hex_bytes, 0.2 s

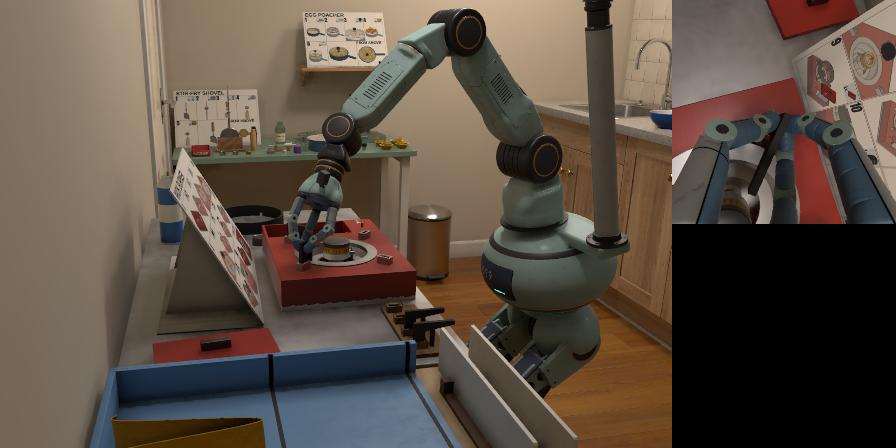R -65 416 1232, -31 78 -55, -85 3 52, 2, tips 0 -12 146, 5 5 145, -5 5 145. Base. Camera 535, 0 29 96, 100 0 0

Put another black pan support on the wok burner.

7DF7F9828800800800E25800800800800800800800800800800800800
